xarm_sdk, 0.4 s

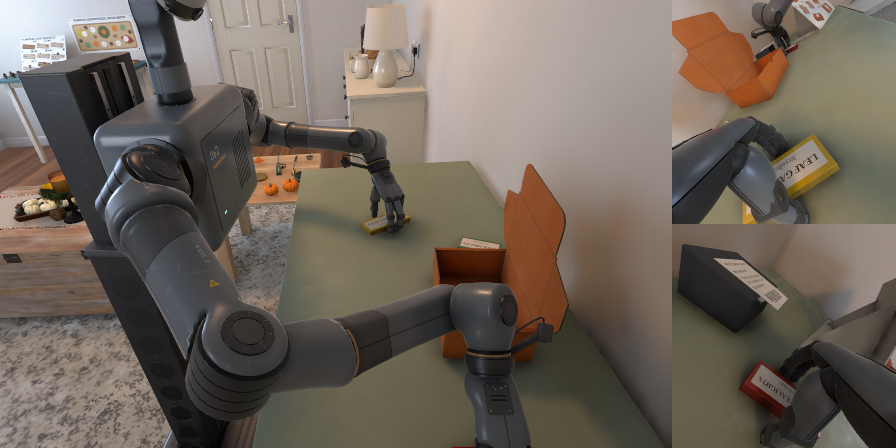R 589 -360 797, 0 -4 -100, 7 -100 4, 70, tips 17 3 123, 28 90 125, 6 90 124, -13 40 67. L 414 293 797, -5 -8 -100, -57 82 -3, 80, tips 17 1 124, 28 -95 125, 6 -95 125, -13 -40 67. Base. Camera 428 -690 1406, -13 84 -53, 99 11 -6
right.set_servo_cartesian([588.7, -360.0, 797.0, 177.6, 0.3, 3.8])
right.set_gripper_position(623)
right.move_thumb(16.9, 3.3, 123.1)
right.move_index(27.5, 90.1, 124.6)
right.move_middle(5.6, 90.3, 124.3)
right.move_ring(-13.1, 40.0, 67.0)
left.set_servo_cartesian([414.5, 292.7, 796.7, -178.1, -4.8, -145.1])
left.set_gripper_position(704)
left.move_thumb(16.8, 1.2, 123.6)
left.move_index(27.9, -94.6, 125.0)
left.move_middle(5.6, -95.1, 124.6)
left.move_ring(-13.1, -40.2, 66.6)
base.move(0.0, 0.0, 0.0)

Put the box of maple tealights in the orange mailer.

right.set_servo_cartesian([588.7, -359.9, 796.1, 177.5, 0.4, 3.8])
right.set_gripper_position(358)
right.move_thumb(16.7, 19.9, 123.1)
right.move_index(26.2, 74.6, 124.6)
right.move_middle(5.6, 74.9, 124.3)
right.move_ring(-13.1, 40.0, 66.8)
left.set_servo_cartesian([414.8, 292.7, 796.9, -178.1, -4.8, -145.1])
left.set_gripper_position(474)
left.move_thumb(16.8, -10.8, 123.6)
left.move_index(26.7, -80.6, 125.0)
left.move_middle(5.6, -79.4, 124.6)
left.move_ring(-13.1, -40.2, 67.4)
